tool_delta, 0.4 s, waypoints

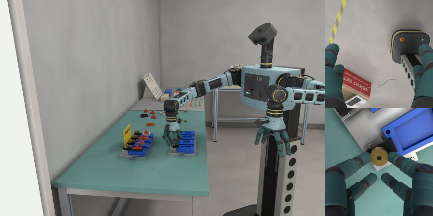R 41 558 1350, 0 100 0, 79 0 -61, 21, tips 18 -18 131, 19 19 131, -19 11 129, -19 -11 129. L 434 422 955, 0 100 0, -37 0 93, 112, tips 19 66 131, 19 -66 131, -19 -66 131, -19 66 131. Base. Camera 621, -1 25 97, 100 3 0

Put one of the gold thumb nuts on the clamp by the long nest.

R511483501500500629485t501504499i500492497m500501500r500499500 L500500500500500500500 B500500500
